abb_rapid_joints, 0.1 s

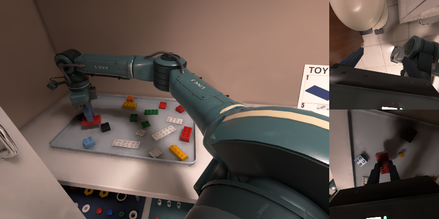R joints 92 31 -90 63 -89 92 -24, 592 -234 851, 0 -1 -100, 83 -56 0, 24. L joints -46 14 -2 125 1 -80 -161, 133 283 528, 0 13 -99, 13 -98 -13, 110. Torso joints 264. Base. Head -50 36. Camera 86 -67 1208, 52 -62 -58, -77 -64 0
T_ROB_R: MoveAbsJ [92.1,31.2,-90.0,62.6,-89.2,91.9,-24.3], vmax, fine, tool0;
T_ROB_R: g_MoveTo 24.5;
T_ROB_L: MoveAbsJ [-45.7,14.3,-2.4,125.0,0.9,-79.8,-160.8], vmax, fine, tool0;
T_ROB_L: g_MoveTo 110.0;
Set_torso [264.3];
Set_base [0.0,0.0,0.0];
Set_head [-49.9,35.7];

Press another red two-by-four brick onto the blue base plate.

T_ROB_R: MoveAbsJ [93.8,41.7,-91.1,76.6,-87.4,92.7,-18.9], vmax, fine, tool0;
T_ROB_R: g_MoveTo 13.5;
T_ROB_L: MoveAbsJ [-45.8,14.3,-2.4,125.1,0.9,-80.0,-160.8], vmax, fine, tool0;
Set_head [-49.9,35.8];
